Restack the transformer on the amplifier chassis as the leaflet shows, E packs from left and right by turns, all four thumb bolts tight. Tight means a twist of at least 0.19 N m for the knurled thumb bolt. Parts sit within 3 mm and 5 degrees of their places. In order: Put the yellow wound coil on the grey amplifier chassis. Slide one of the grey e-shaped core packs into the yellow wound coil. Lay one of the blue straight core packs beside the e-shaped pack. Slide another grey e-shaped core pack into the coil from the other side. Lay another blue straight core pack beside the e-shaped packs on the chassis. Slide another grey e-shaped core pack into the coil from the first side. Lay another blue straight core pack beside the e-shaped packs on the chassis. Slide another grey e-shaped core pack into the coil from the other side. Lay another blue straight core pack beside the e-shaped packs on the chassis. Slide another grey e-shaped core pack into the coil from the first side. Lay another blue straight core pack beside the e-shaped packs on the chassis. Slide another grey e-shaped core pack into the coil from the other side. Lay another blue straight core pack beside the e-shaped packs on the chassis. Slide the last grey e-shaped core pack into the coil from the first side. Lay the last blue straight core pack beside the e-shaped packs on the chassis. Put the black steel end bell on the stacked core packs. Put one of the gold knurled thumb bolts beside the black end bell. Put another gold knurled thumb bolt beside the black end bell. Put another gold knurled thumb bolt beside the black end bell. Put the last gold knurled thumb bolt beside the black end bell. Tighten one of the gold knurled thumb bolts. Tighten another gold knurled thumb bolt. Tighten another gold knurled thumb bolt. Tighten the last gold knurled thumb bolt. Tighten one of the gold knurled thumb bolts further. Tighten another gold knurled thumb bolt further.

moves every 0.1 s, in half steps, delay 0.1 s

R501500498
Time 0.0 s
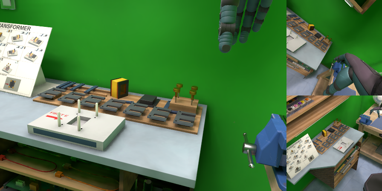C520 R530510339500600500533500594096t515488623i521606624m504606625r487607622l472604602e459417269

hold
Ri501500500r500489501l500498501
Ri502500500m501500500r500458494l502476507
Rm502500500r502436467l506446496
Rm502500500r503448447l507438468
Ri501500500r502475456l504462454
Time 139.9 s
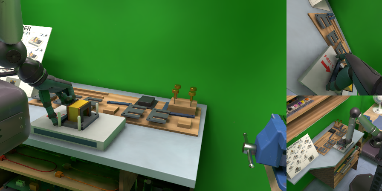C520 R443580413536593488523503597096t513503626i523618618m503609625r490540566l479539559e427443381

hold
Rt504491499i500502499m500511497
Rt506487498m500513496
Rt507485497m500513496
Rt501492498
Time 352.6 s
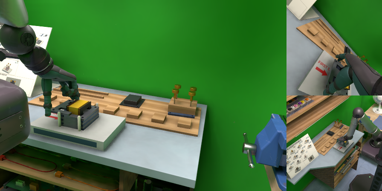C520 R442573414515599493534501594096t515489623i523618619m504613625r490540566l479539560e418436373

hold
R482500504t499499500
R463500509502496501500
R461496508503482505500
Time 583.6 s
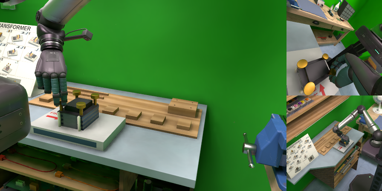C520 R445564404501600500519500402016t515530624i524562625m506561626r490542556l478542551e490472375

R503498499500608500500
R501498498500572500500
R501498496502536501500
hold
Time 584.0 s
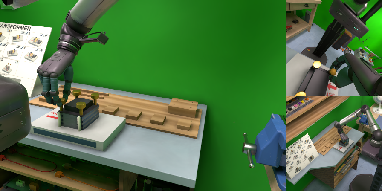C520 R445564404501600500454500411016t515530624i524562625m506561626r490542556l478542551e499474366

hold
hold
R501498498500472500500t502514496i499493498m500494497
R503498499500440500500t500501500i500499500m500499500e477512537
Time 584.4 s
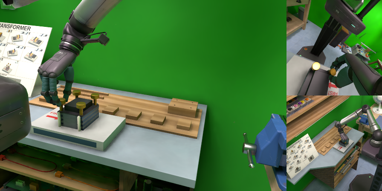C520 R445564404501600500450501414016t515530624i524562625m506561626r490542556l478542551e500474364

R503498499500404500500t500498500i500502500m500502500
R500498500500382500500t500496500i500504500m500504500
R500500500500368500500t500494500i500507500m500508500r500499502l500499501
R498500499499364497500t500495500i499506500m500508499r500500504l500498503
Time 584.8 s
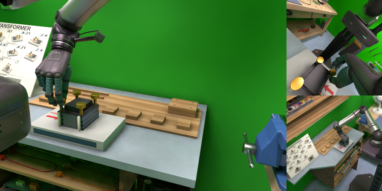C520 R445564404500600501497501400021t515527624i524564625m506564626r490542556l478542551e495475372

R499498497499364497500t500498500i499503500r500499503l501498505e458480532
R499498497501364498500m500501500r500499506l501499503
R499498497500364500500l501498503
R499498497500364500500r500499505l501499503e491466490
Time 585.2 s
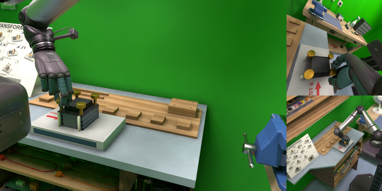C520 R445564404500600500572500431032t514523624i524569626m506571625r490541561l478540555e487471378

R499498496501364498500r500500502
R499498496501364498500r500500502l500500502e516460459
R501498496501364498500
R499498496500364500500l500500501e542454419
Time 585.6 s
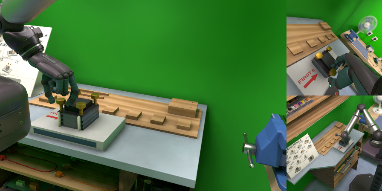C520 R445564404500600500600500509031t514524624i524569626m506570626r490540565l479539558e487464374

R501498496500366500500
R502498494500366500500e556454377
R501498496500364500500
R501498496500364500500e536454360
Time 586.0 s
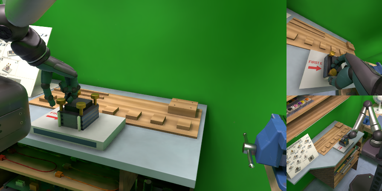C520 R445564404500600500560500580031t514524624i524569626m506570626r490540566l479539559e494456358

R503498497500364500500
R504498499502364501500
R504498499501364503500
R504498499501364503500
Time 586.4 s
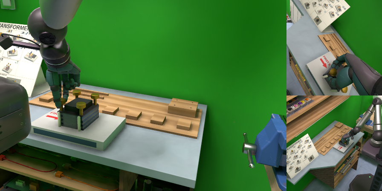C520 R445564404501600500480501598031t514524624i524569626m506570626r490540566l479539559e497446338

R504498499499364502500
R506498500499364502500
R506498502497364501500e485520577
R506498502498364499500
